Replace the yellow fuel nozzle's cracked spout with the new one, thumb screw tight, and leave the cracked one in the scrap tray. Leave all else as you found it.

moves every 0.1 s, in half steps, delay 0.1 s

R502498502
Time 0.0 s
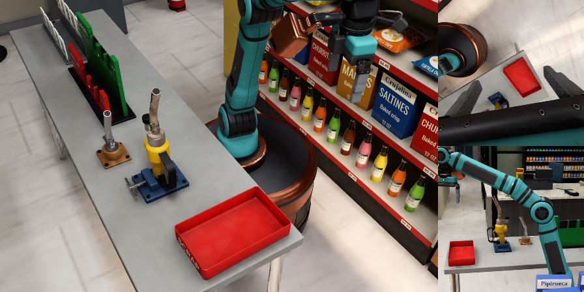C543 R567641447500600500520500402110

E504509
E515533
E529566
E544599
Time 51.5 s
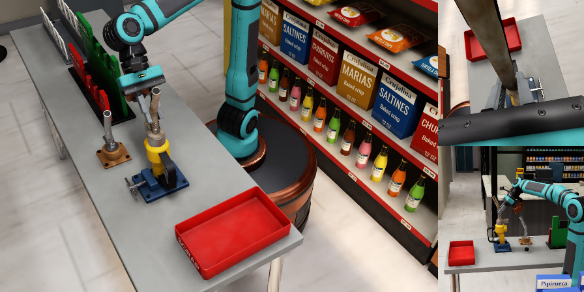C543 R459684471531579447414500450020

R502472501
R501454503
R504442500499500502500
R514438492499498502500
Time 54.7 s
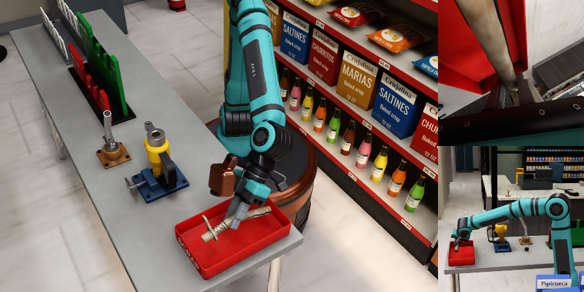C543 R506727420456572447547468418020

R496524500
R493546496
R491560495
R493562496
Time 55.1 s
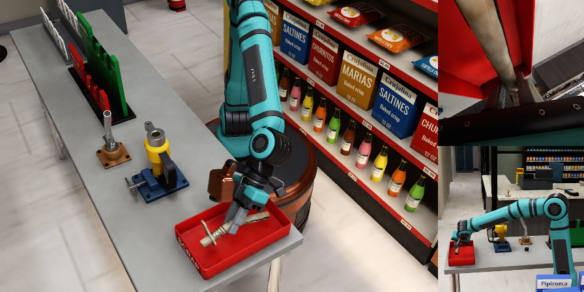C543 R505735419455572447548469418020

R496552500
R499536502
R501526503
R503514502
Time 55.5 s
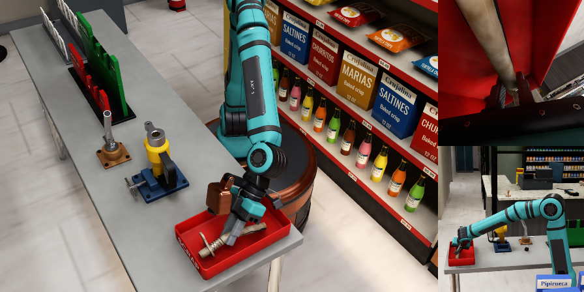C543 R504743419455572447548469418020

R503506502500500500526
hold
hold
hold
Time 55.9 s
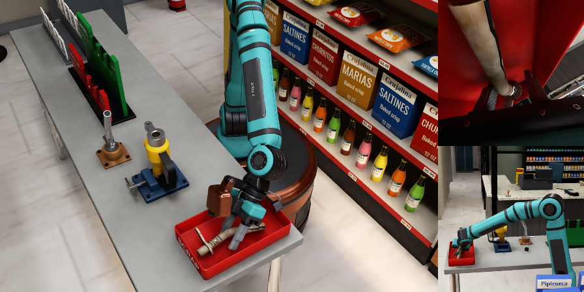C543 R504745418455572447548469418046

hold
hold
R501486503
R501470503
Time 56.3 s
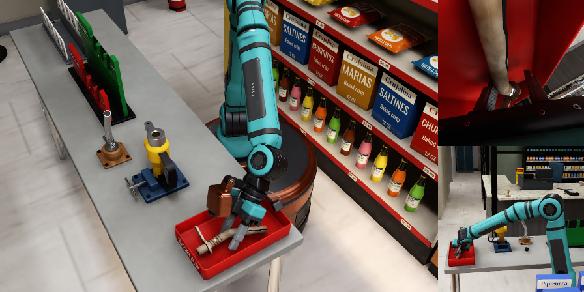C543 R504744419455572447548469418046

R501444503
R501420503
R497394505
R488376512501502498500
